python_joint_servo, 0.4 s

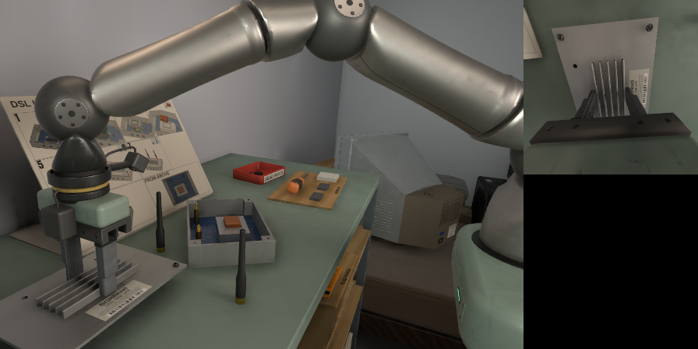R joints -18 59 32 63 -30 65 139, 600 366 48, 0 0 -100, -100 0 0, 51. Torso joints 477. Base. Camera 228 651 322, 39 -88 -28, -91 -42 4
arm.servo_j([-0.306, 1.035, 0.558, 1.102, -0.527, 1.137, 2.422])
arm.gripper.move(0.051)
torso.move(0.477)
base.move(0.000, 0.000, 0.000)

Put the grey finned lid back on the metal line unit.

arm.servo_j([-0.266, 0.901, 0.620, 1.060, -0.491, 1.315, 2.360])
arm.gripper.move(0.041)
torso.move(0.476)
